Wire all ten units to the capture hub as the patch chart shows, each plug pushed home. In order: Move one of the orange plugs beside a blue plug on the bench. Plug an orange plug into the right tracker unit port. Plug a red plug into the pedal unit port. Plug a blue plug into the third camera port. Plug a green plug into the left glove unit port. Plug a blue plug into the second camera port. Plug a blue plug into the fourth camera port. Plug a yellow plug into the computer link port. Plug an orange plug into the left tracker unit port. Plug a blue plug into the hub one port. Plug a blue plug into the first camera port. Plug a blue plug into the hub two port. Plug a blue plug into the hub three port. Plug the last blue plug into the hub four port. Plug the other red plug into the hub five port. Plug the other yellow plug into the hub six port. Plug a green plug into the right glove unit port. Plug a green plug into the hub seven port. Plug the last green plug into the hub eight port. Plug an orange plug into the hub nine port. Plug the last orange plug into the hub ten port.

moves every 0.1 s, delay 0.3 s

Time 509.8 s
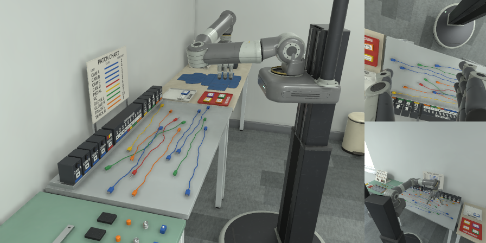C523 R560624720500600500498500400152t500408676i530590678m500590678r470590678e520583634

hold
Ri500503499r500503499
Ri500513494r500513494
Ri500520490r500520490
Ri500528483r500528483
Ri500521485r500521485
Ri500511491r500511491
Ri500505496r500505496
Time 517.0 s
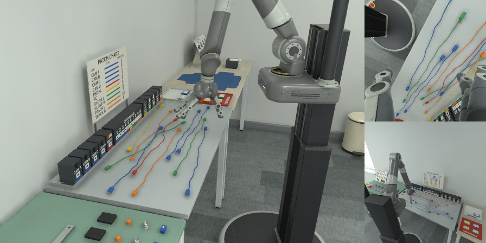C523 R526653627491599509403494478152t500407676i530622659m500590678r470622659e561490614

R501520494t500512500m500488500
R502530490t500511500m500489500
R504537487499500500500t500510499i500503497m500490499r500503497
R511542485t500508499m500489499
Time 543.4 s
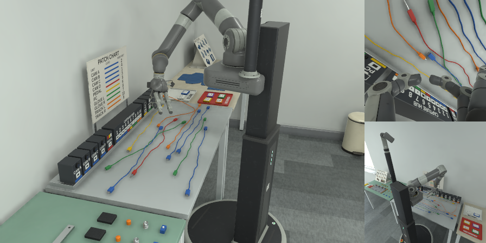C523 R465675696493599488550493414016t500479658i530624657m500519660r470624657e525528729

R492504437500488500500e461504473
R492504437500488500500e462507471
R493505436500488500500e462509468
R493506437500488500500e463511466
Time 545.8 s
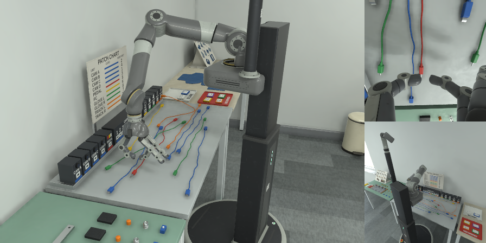C523 R452687580503599488596494473016t500479658i530624657m500519660r470624657e471552659

R498519506
R498527506
R499529504
R499524502
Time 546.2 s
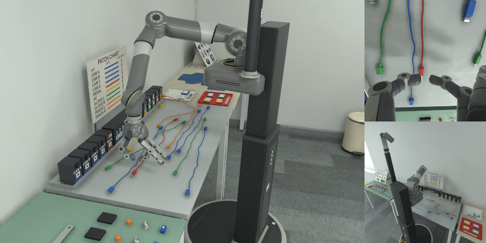C523 R452691581503599488596494473016t500479658i530624657m500519660r470624657e470556659

R500515500
R500509499
R500505498
R500502499
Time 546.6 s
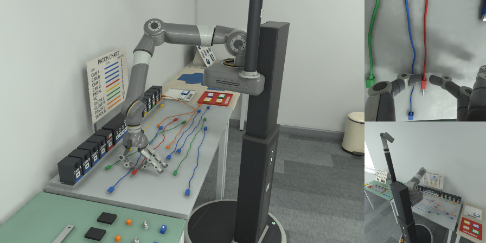C523 R451701582503599488596494473016t500479658i530624658m500519660r470624657e469563657

R500501499
hold
hold
Rt500502501m500497500
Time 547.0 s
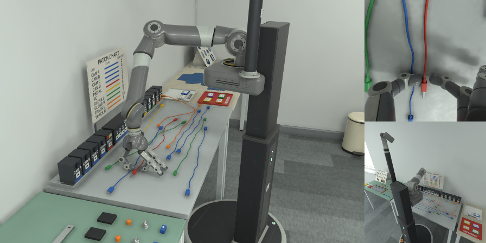C523 R451703582503599489596494473016t500480657i530624657m500519660r470624657e469564657

Rt500504501m500495500
Rm500495500
Rt500504500m500495500
Rt500504500m500495500
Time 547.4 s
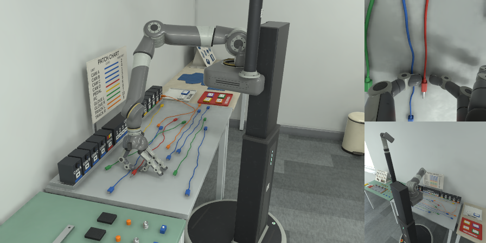C523 R451703582503599489596494473013t500481658i530624657m500517660r470624657e469564656

Rt500504500m500495500
Rt500504500m500495500
Rt500505500m500495500
Rt500501499m500498499
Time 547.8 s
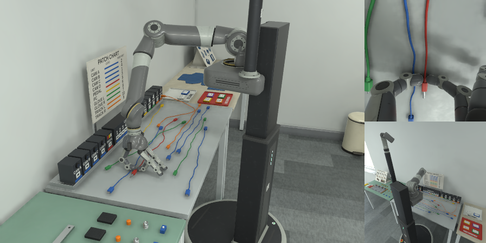C523 R451703582503599488596494473004t500484658i530624657m500511660r470624657e469564656

Rt500503498i500499501m500495497r500498502
Rt500504497i500496503m500494496r500494505
R501491500i500494505r500493506
R501479497i500494505r500492506e502487508
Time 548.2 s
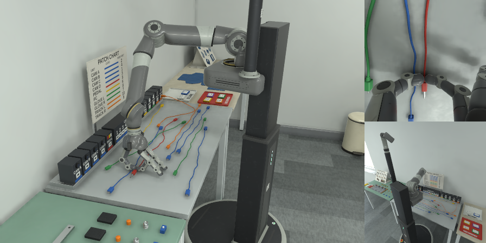C523 R451703582503599488596494473000t500485659i530624658m500509660r470624657e469564656

R500471485498504500500i500492506m500494497r500492506e502483502
R501468470497510500500t500504498i500492506r500492506e501484490
R501470455496514501500t500505497i500493505m500493496r500492505e501485481
R500475447495517502500i500492505m500492496r500492505e501490474
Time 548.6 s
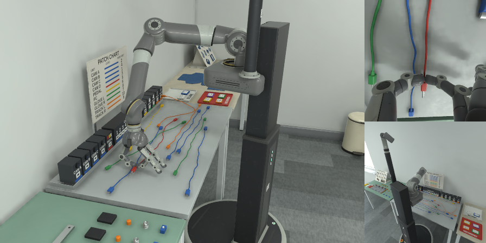C523 R451695579502599487595494471000t500486658i530617664m500508660r470615664e470559658

R500477445495518502500i500493505r500492505e502491469
R501477445495517503500i500493504r500492505e503491467
R500477445495517503500i500494503r500492504e504492465
R500476445495518503500i500497501r500494503e506493462
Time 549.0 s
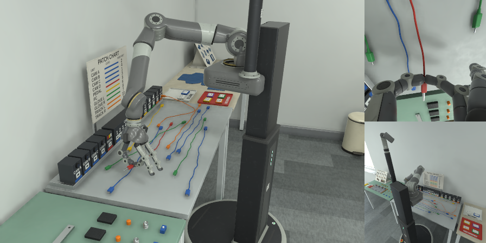C523 R451683557496598480585493448000t500486658i530607670m500508660r470605671e471554646

R500476449496521504500i500496502r500495502e509490461
R501478458496525504500i500495502r500496502e511488464
R500487494498525502500e506487487
R499499535500523499500i500496502
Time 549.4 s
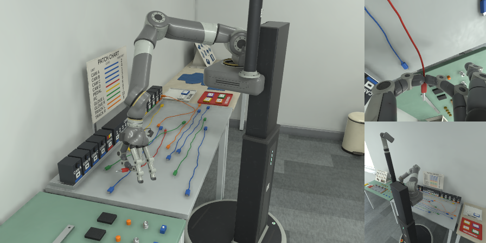C523 R451672532485596477567492426000t500486658i530601673m500508660r470597675e474550629

R497507558500520497500
R498510562500516496500
R500511560500514495500e496495541
R499511560501514495500e497498541
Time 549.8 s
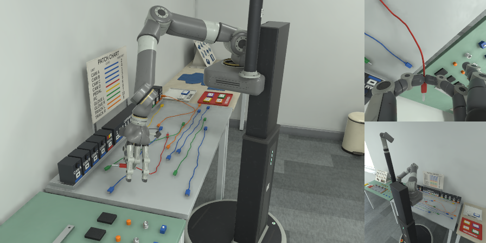C523 R451670542478596482536491407000t500486658i530596676m500508660r470595676e475544632

R499511560501515495500
R499511560500515495500
R500511559500515495500
R499511560500515495500e505500544
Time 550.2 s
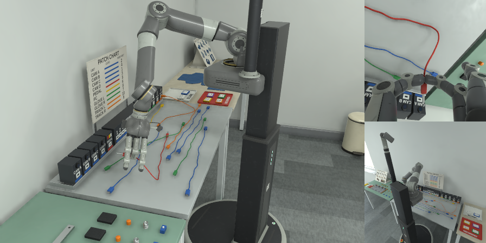C523 R450675569481597487513489401000t500486658i530596676m500507660r470594677e473542650

R498511560499514495500e507503545
R497512558499514496500e508504541
R489515552500512497500e507508535
R479519543500509497500
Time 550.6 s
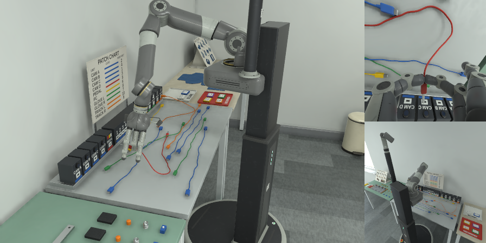C523 R449680596486598489490488401000t500486658i530596676m500507660r470594677e475541670

R475519528500505498500
R477516516500502499500
R484510507
R490505503
